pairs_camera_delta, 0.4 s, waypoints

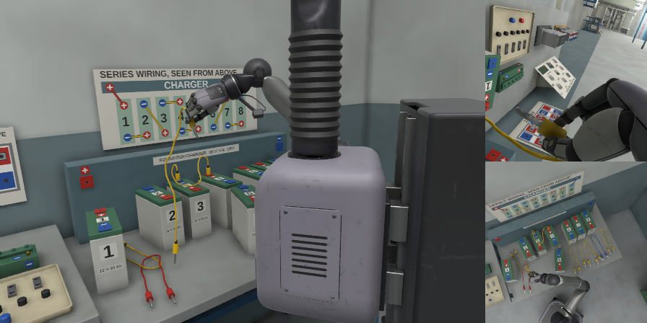R -129 -105 856, -61 50 61, -65 12 -75, 5, tips 13 26 104, 14 49 106, 5 38 52, -8 36 47. Base. Camera 503, -4 -97 -22

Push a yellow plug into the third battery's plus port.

position x=+3 y=+11 z=-23 rotation rx=-0.2 ry=-0.2 rz=-0.1 grip=-5 thumb thumb_x=+2 thumb_y=+10 thumb_z=-3 index index_x=+1 index_y=-10 index_z=-4 middle middle_x=+0 middle_y=+0 middle_z=+0 ring ring_x=+0 ring_y=+0 ring_z=+0
